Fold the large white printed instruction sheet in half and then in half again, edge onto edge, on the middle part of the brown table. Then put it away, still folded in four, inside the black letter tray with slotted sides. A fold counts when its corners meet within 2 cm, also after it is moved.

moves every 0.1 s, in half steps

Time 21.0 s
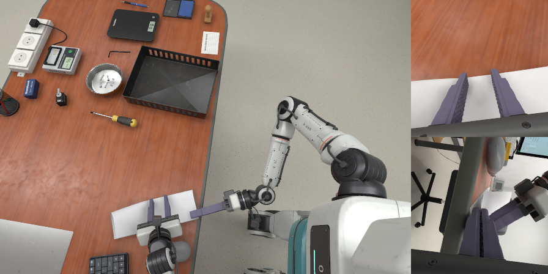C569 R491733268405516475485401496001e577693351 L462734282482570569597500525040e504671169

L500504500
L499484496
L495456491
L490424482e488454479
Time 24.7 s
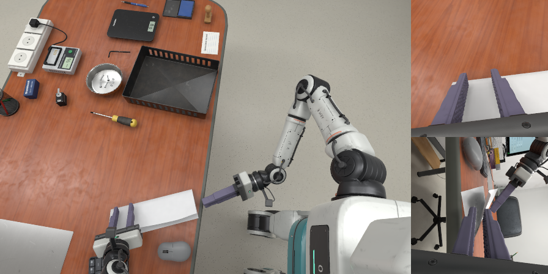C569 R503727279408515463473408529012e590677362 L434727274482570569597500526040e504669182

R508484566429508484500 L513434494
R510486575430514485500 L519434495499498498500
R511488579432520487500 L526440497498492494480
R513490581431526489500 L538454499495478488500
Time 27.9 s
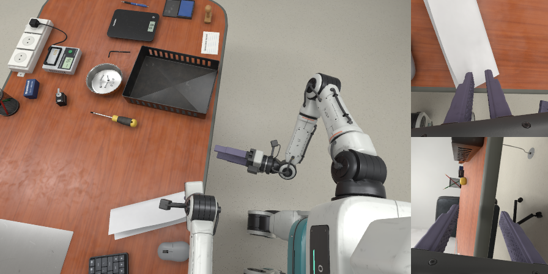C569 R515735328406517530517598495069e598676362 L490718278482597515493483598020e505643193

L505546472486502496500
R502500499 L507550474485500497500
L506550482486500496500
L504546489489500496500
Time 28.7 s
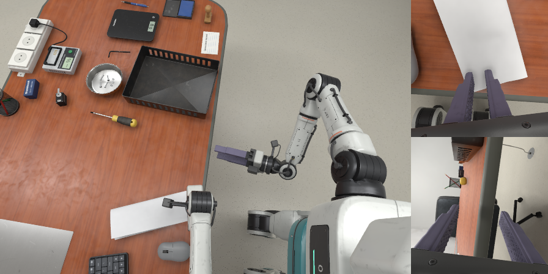C569 R515735328406517530517598495069e598676362 L491736271486599499493500600020e507651199

L494508499500514500500
L487508500500526500500
L481508503500540500500
R498500501 L477508501500552500500
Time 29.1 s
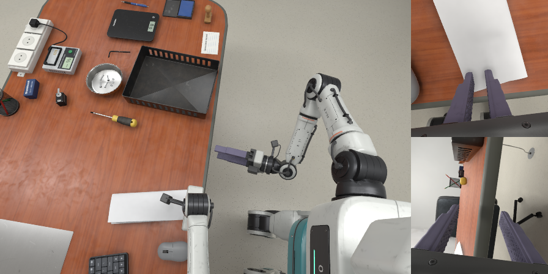C569 R515735327406517530517598495069e598676362 L489736272487599503517500599020e506651198

L476508502500556500500
L477508501498556501500
L480508501500556503500
L480508501501558502500
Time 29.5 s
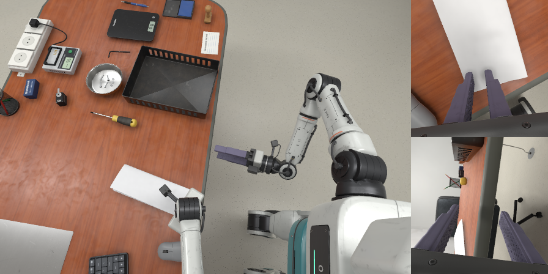C569 R515735328406517530517598495069e598676362 L485736273488599508556500583020e505652195

L482508500500558500500
L483508498500556500500
L486508499500556500500
L487508497500556500500
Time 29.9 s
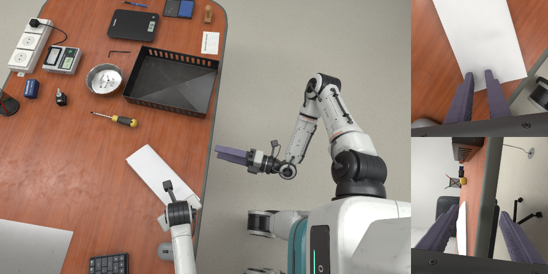C569 R515735328406517530517598495069e598676362 L482736273493599512586499552020e505654193

L487508497501556502500
L489508496501558502500
L489508496505556503500
L491508495513552503500
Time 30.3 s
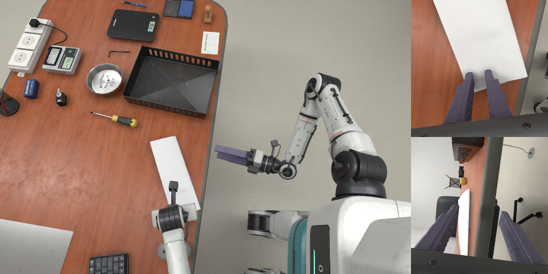C569 R515735328406517530517598495069e598676362 L480736272498598517599500512020e504655191

L495506494526546499500
L495506494537540498500
L495504494544536497500
L496504493545534494500
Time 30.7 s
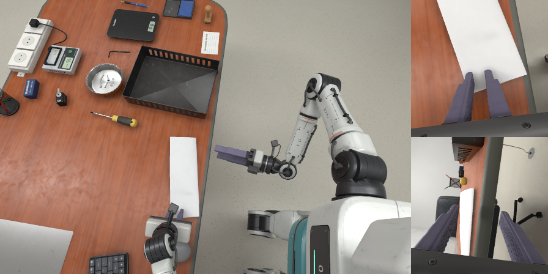C569 R515735328406517530516599495069e598676362 L480735272506592540599499486020e502662176

L495506491542536491500
L495506491538536489500
L494506492528534490500
L495508494515528493500
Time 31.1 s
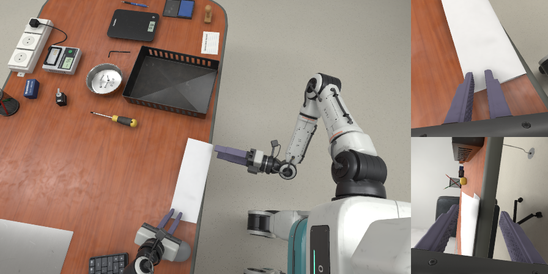C569 R515735328406517530517598495069e598676362 L479734270528575560591500458020e505673170

L499508496506516498500
hold
hold
hold
R494502499500500500470 L500510497499502498500
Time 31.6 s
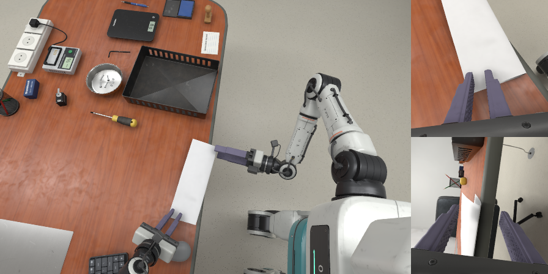C569 R515735328406517530517598495069e598676362 L479734270531574560588500453020e505674172

R490502501 L500508497499504498500
R487500500 L500510497498506501500
R489500499
R492502499500500500460 L500510497497502500500
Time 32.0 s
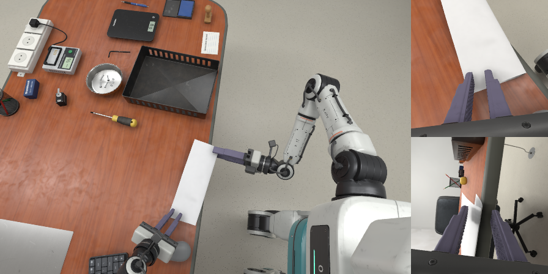C569 R512735328406517530516599495029e597677362 L479734270533574559587500451020e505674174

R493502501500500500461
hold
R497500500
hold
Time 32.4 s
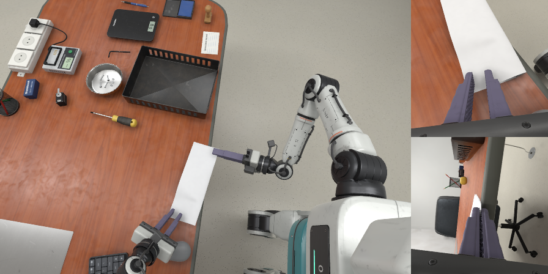C569 R512735328406517530516599495002e597677362 L479734270533574559587500451020e505674174

L500506497
L503494497
L510476499498498501500
L529456523504486499500
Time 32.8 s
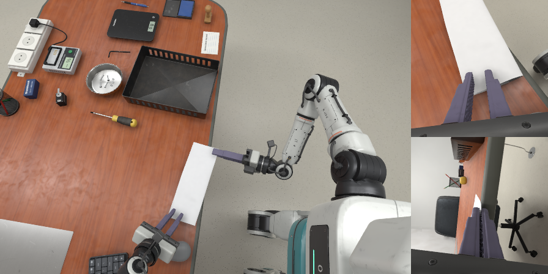C569 R511736328406517530517598495002e597677362 L480732270533574558587500451020e505673172

L549450550509476495540
L555462572507474496540
L548480585504478499540
L539502590502488499537
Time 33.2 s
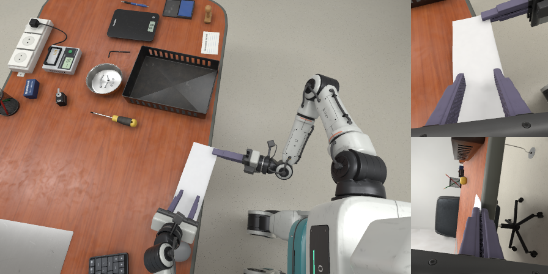C569 R512735328406517530516599495002e597677362 L492724287522571567595500468060e504672170

L526522585500494500500
L514536561
L506542532
L500538513
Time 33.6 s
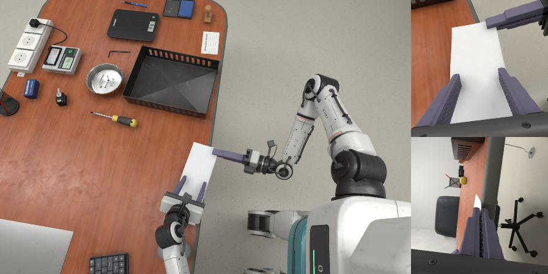C569 R512735328406517530517598495002e597677362 L495732298521571567595500470065e506675183

R500496500503500500500 L501528504
R500480497516500494500 L500516500
R499462496532500489500
R496454493541500490500
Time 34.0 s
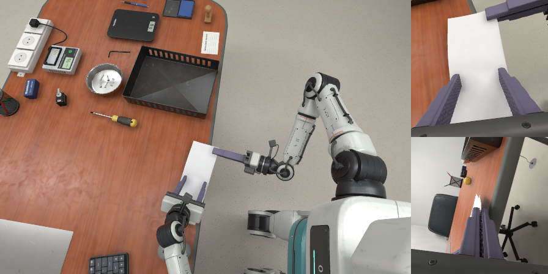C569 R511731327407518532521598507002e597676362 L495734299521571568595500470065e507676184

R497454490544498490500
R496454485544498490500
R494458484541500490500
R497476490526500494500
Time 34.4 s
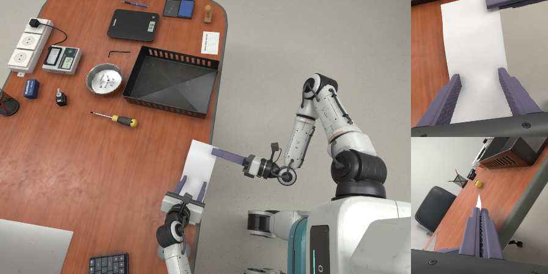C569 R510720324408514537529587540002e595677362 L495734299522570568595500470065e507677184

R499492498
R498498501503500500500
L499506498
hold
hold
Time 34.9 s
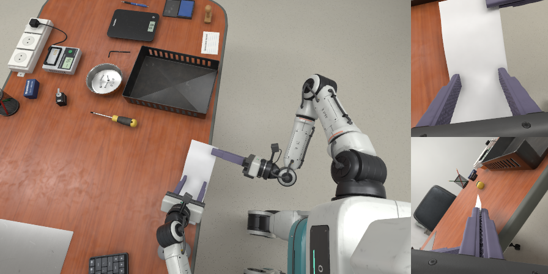C569 R510720324408513537529586542002e595677362 L495734299521570568595500470065e507677184

R499492496512500498500
R494482490525498495500 L496506498
R476476486533492493500 L483506496500494500500
R454476486540486492500 L466506494500488500500
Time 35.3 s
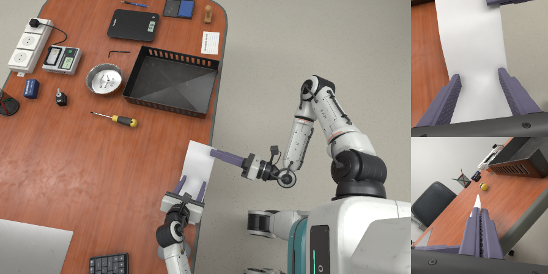C569 R509717322408511537531579552002e593678361 L494734299521570568595500470065e507677184

R440478485539482494500e480488504 L455506490498484501500
R435482484535478495500e481482505 L449506488498482501500
R435484484531478497500e484482506 L446506488498482501500
R434486487530478498500 L446506488497482500500
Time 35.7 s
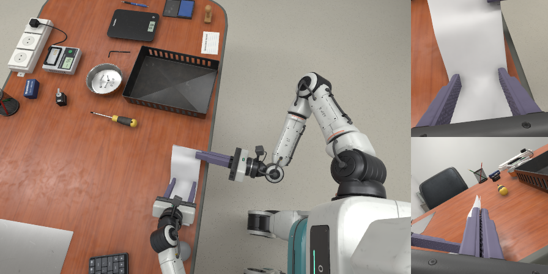C569 R494712318403506524523557579002e589675362 L483734297512570571599500483065e507676182

R433488485530478498500 L446506488497480500500
R435488484531476500500 L446506488498480501500
R435488481531476500500 L443506488498480501500
R435488481531476500500 L443506488498480501500
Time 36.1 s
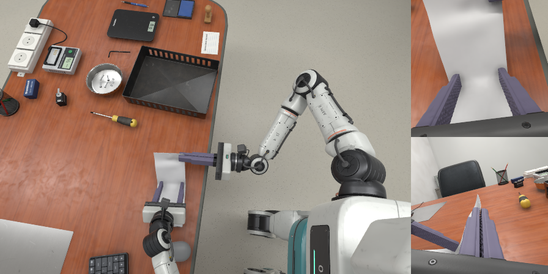C569 R481710315401502510510539591002e586673363 L474734296503570571600499496065e506675182

R437486477534476503500 L444506486498480501500
R441486473537476503500 L447506487498482501500
R458486475534480503500 L460508489497486500500
R476488478525486502500 L474506493497490500500
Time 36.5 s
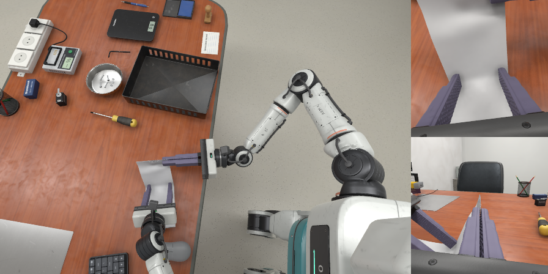C569 R467707309400500491491511599002e582672362 L462734294493570571599499511065e506674183

R490494488513494503500
R497498497504498502500 L493508495
hold
hold
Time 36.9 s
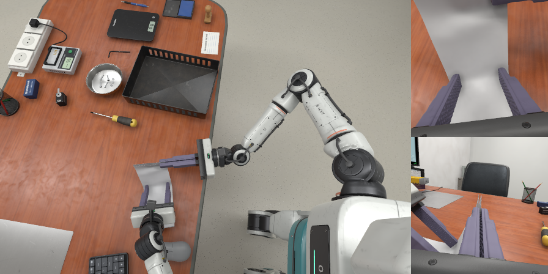C569 R466706307401500488488505599002e581672362 L461734294491570571599500512065e506673184

hold
L496494493
L497482484
L496474454
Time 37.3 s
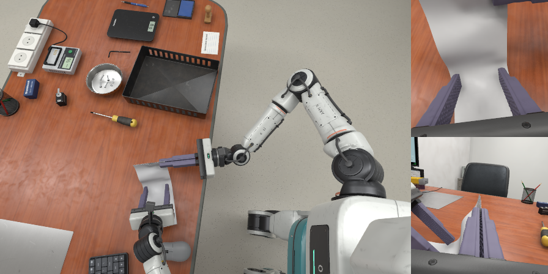C569 R466706308401500488488505599002e581672362 L460731291491571570599500513065e505672182

L493476420
L476484400e493486410
L460490398
L448504403
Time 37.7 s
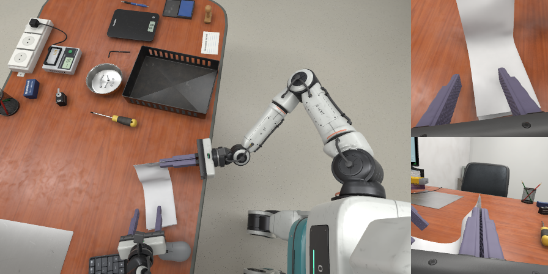C569 R466706308401500488488505599002e581672362 L454728270491571570599500513065e504670164

L444518414
L464524447
L486524480
L497520497
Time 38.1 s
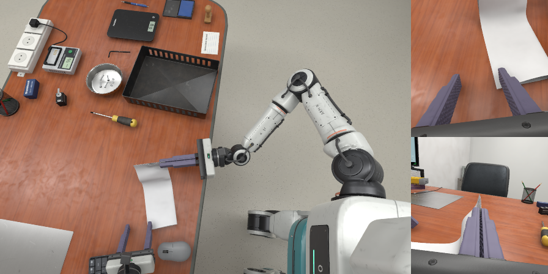C569 R466706308401500488488505599002e581672362 L447733260491570570599500513065e505673160

R500500497503500500500 L498516501
R501494489511498501500 L501510502
R502488475520496502500 L502508499
R506486454531494503500
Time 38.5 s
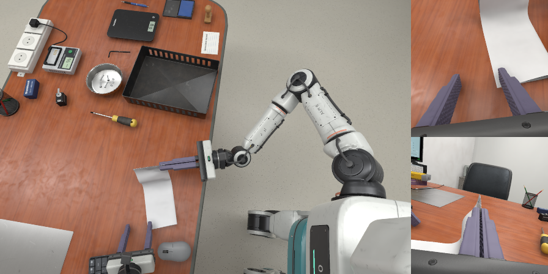C569 R466704303401500486486494599002e581672362 L447734260491570571599500513065e505674160

R509486433539494504500e472504492
R510492421541494505500
R509502420539492504500
R508512428544492503500
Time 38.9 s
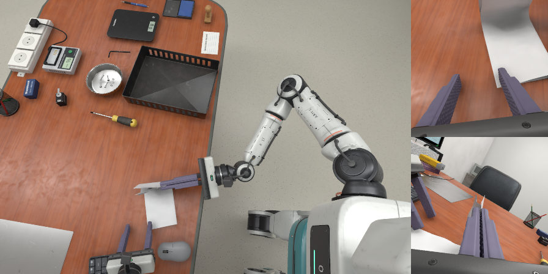C569 R469703287402502481482464591002e574675359 L447734260491570571599499513065e506674160

R507516437547494503500
R506520445545494501500
R506524454545494501500
R505528459547494503500
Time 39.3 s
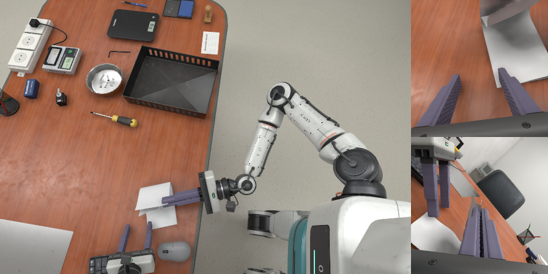C569 R470707276402507479479437575002e566679355 L447734260491570571599499513065e506674160

R504532461547496503500e461508478
R503534463547498500500
R504536468545498501500
R504534476537498501500
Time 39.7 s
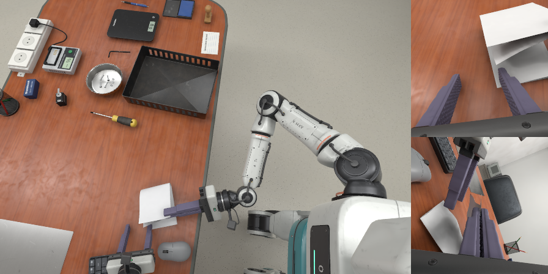C569 R471715267403513481479413545002e558682349 L447734260491570571599499513065e506674160

R502526483527498501500
R501514492516500500500
hold
hold
